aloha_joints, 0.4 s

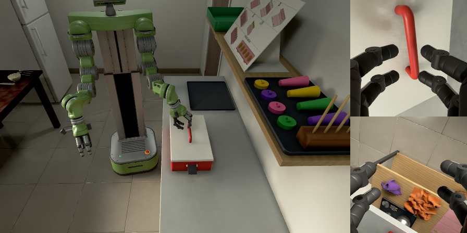R joints 2 11 56 50 145 118 -50, 665 -197 952, 37 7 -93, -91 -16 -38, 76, tips 18 -46 147, 18 46 146, -18 46 146, -18 -46 146. L joints 7 8 65 43 25 -133 -75, 592 358 967, 11 40 -91, 30 86 42, 25, tips 19 21 146, 18 -20 145, -18 -20 145, -18 21 146. Torso joints 687. Base. Camera 1472 103 1796, -75 16 -64, 20 98 1
[0.125, 0.147, 1.135, 0.747, 0.444, -2.316, -1.315, 0.20, 0.019, 0.021, 0.146, 0.018, -0.020, 0.145, -0.018, -0.020, 0.145, -0.018, 0.021, 0.146, 0.031, 0.197, 0.982, 0.869, 2.530, 2.051, -0.877, 0.60, 0.018, -0.046, 0.147, 0.018, 0.046, 0.146, -0.018, 0.046, 0.146, -0.018, -0.046, 0.146, 0.687, 0.000, 0.000, 0.000]

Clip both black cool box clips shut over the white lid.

[0.167, 0.057, 1.188, 0.845, 0.567, -2.323, -1.618, 0.60, 0.019, 0.046, 0.147, 0.018, -0.045, 0.147, -0.018, -0.046, 0.146, -0.018, 0.045, 0.147, 0.031, 0.197, 0.982, 0.868, 2.531, 2.050, -0.877, 0.61, 0.018, -0.046, 0.146, 0.018, 0.047, 0.147, -0.018, 0.047, 0.147, -0.018, -0.047, 0.147, 0.688, 0.000, 0.000, 0.000]
